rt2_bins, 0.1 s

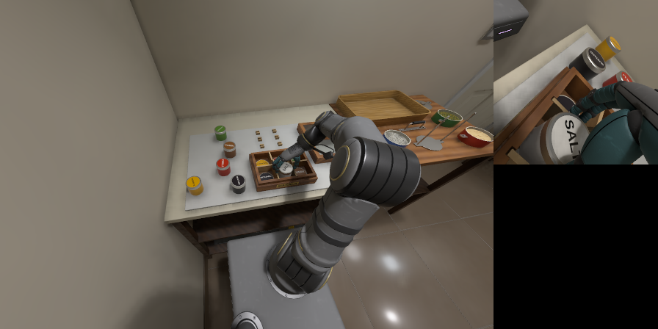R 373 -74 77, 0 0 -100, 0 100 0, 62, tips 13 2 105, 20 77 106, 6 77 106. Base. Camera 14 145 587, 62 -11 -78, -18 -98 0

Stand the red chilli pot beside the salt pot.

0 128 129 134 128 128 128 48 128 126 128 128 130 128 127 129 128 128 128 128
